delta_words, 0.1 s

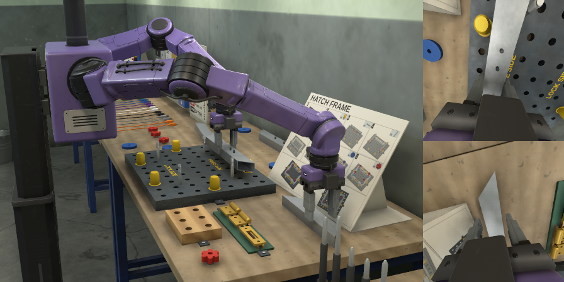R 260 519 1162, 0 100 0, -95 0 -32, 54. L 40 486 1602, 0 100 0, -94 0 -34, 40. Base. Camera 1384, 0 27 96, 100 1 0

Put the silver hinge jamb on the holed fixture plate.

R down 6 cw 1 L left 1 down 4 away 1 tipaway 0 close 10 B500500500
